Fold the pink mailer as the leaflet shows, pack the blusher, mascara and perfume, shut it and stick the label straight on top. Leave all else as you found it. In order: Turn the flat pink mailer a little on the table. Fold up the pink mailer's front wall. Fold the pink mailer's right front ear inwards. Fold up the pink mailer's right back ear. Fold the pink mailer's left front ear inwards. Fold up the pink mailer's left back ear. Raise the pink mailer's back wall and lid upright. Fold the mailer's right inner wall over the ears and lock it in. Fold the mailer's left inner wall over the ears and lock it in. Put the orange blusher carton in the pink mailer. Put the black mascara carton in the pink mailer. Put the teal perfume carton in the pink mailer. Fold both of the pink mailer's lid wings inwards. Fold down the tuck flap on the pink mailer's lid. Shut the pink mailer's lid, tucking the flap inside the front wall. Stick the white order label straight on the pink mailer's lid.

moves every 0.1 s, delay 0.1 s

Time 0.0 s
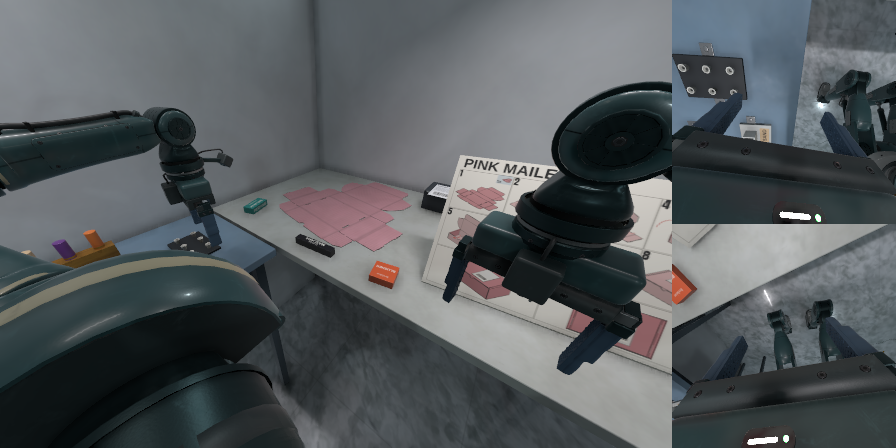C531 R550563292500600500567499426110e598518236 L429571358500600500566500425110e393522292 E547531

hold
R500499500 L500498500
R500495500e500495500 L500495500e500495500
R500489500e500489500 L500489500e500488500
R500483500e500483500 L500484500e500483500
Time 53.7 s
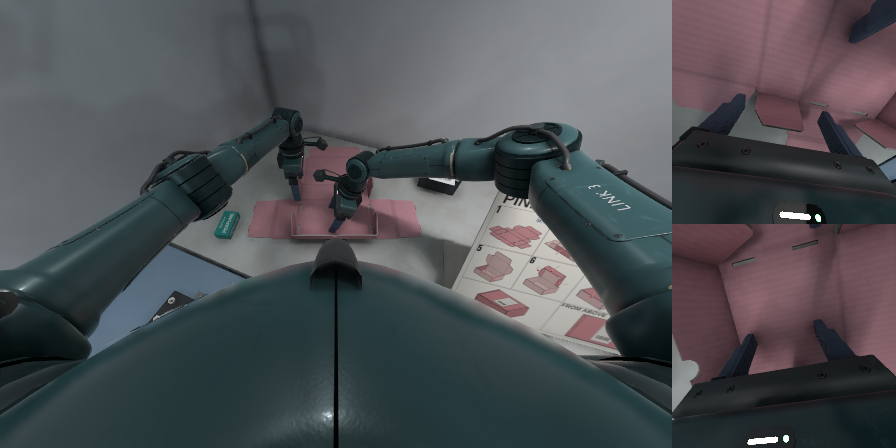C555 R497643349466594498499502600080e569553314 L472635379500600496500496400102e446565312 E500556

hold
hold
L500502501
R501515501 L501501499
R501516501 L501499495499500500500
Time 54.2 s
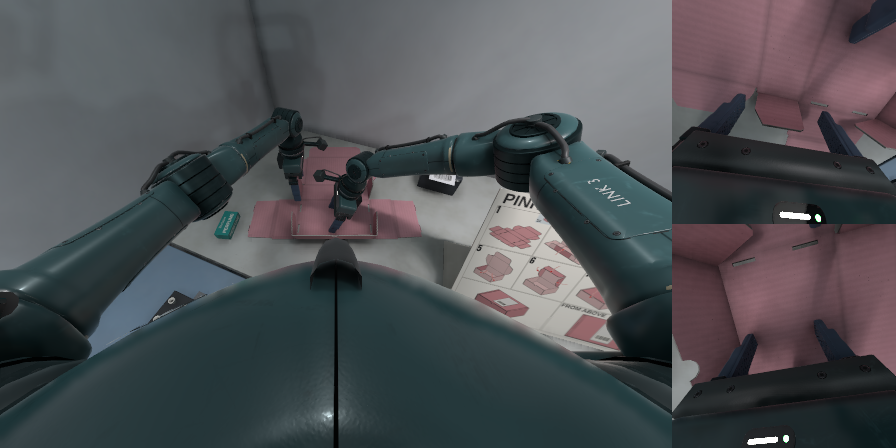C555 R497643349466594498499502600080e568551314 L472635379500600496500496400102e446565312 E500556

L502497491498500500500
L501493490496501500500
L501489491495501499500
L500487491493500499500e493494502
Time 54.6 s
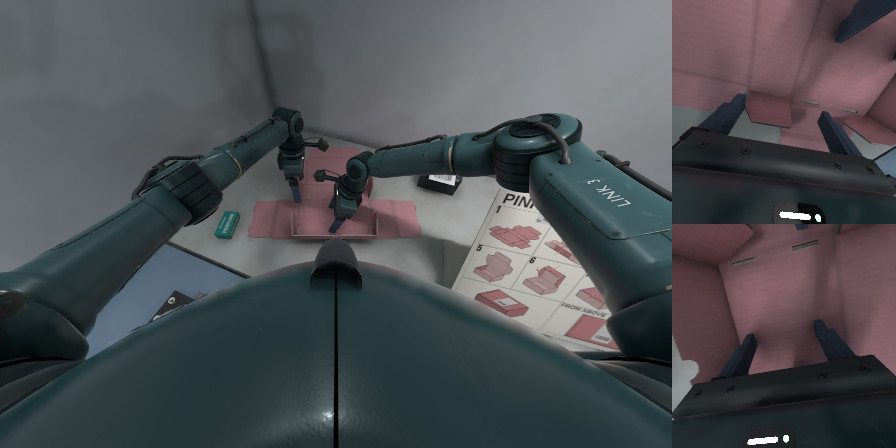C555 R497643349466594498499502600080e568552314 L473633375500600494500494400102e441567312 E500556

L500487489493500500500e494494503
L500488487494500500500
L500490486495500500500
L500493485496500500500
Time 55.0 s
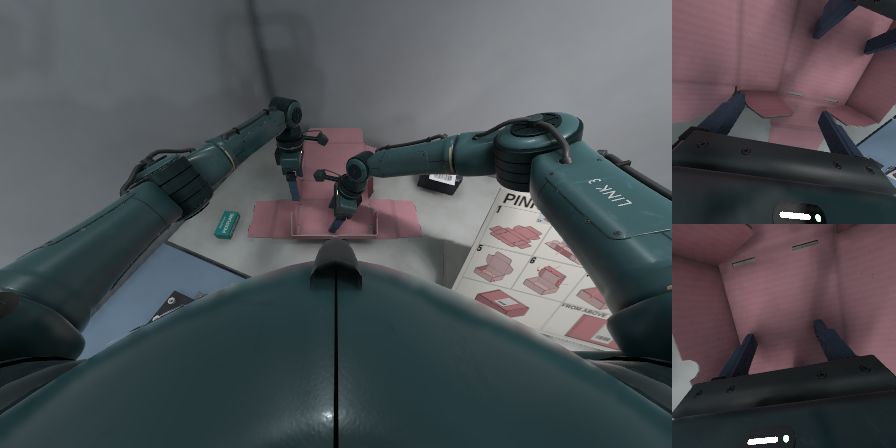C555 R497643349465594498499502600080e568551314 L473626371500599487499487401103e438565312 E500556

L500495485496500500500
L500499484
L500501485497500500500
L500503484
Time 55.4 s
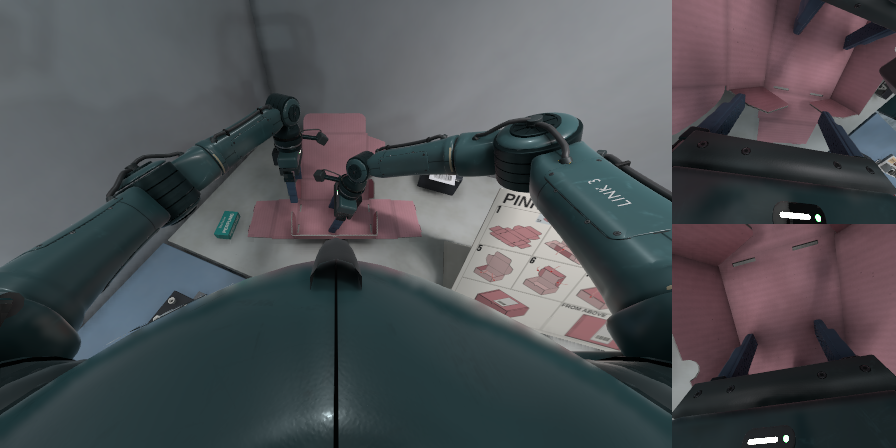C555 R497643349465594498499502600080e568551314 L473623365500599484499484401103e432567311 E500556

L500505483498500500500
L499508482500500500500
L499510483503500500497
L499512487504500500500
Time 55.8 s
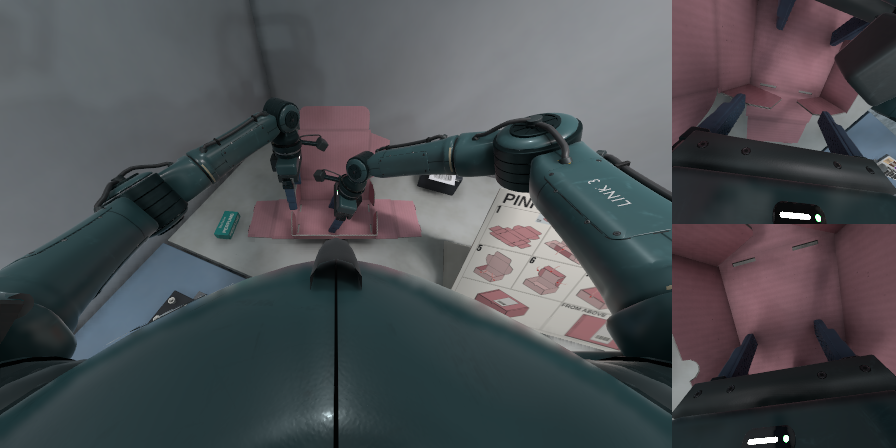C555 R497643350465594498499502600080e568551314 L473622358500599486499486401102e426571308 E500556

L500513493505500500494
L499513497505500500500
L500513499504500500491
L499515500502500500500
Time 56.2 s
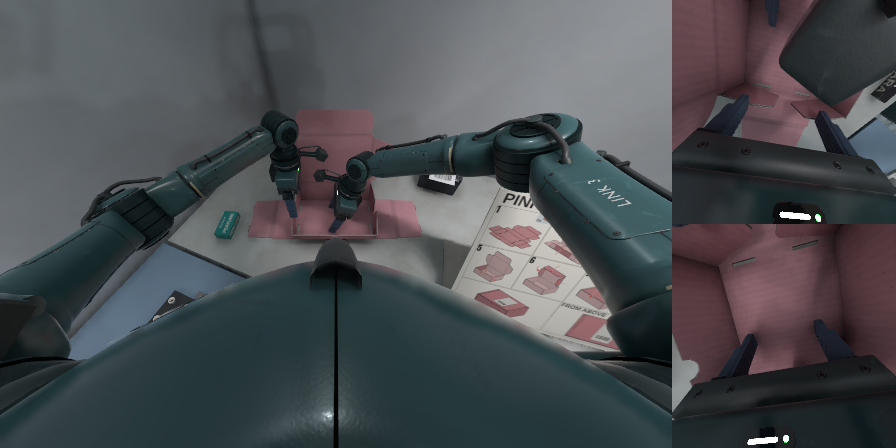C555 R497643350465594498499502600080e568552314 L473625355500600496499496400094e419574304 E500556

L500516500502500500488
L499518499
L499517499500500501486
L499517498
